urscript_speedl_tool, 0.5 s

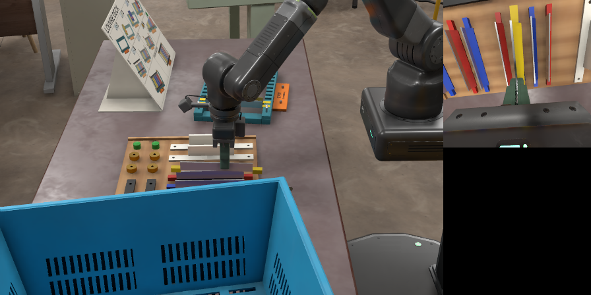R -12 833 1281, -2 100 0, 5 0 100, 2. Base. Camera 951, -1 53 85, 100 2 0

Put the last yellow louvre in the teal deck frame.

speedl(in_tool([-0.012, 0.244, 0.000, -0.01, 0.01, 0.03]), a=5)
rq_move(255)
set_base([0.000, 0.000, 0.000])
